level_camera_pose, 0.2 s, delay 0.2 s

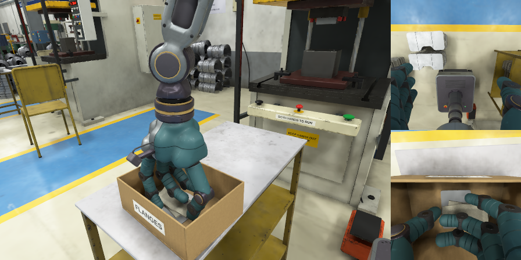R -61 405 495, -4 100 4, -73 -6 68, 1, tips 0 -52 232, 37 34 234, 0 -22 200, -37 -30 185. L 364 138 -95, 0 100 0, -77 0 64, 202, tips 0 120 232, 37 -117 234, 0 -117 234, -37 -117 234. Camera 1169, -2 39 92, 100 4 0
R485601374496600504427494568001t500500500i500500500m500500500r500500500 L591535226500600500423500564202t500500500i500500500m500500500r500500500

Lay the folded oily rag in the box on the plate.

R485603374495600504427494568001t500500499
